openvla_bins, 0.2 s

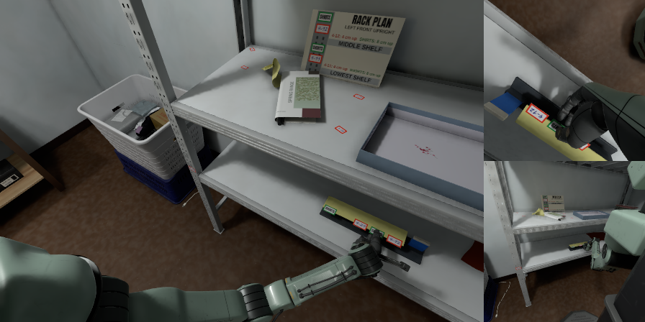R 489 279 896, 59 -45 67, -5 81 59, 13, tips 19 40 149, 31 72 150, 8 72 150, -13 48 79. Camera 962, -11 -66 -74

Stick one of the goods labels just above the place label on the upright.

128 128 128 128 128 128 8 128 132 128 128 125 127 128 125 128 128 128 128
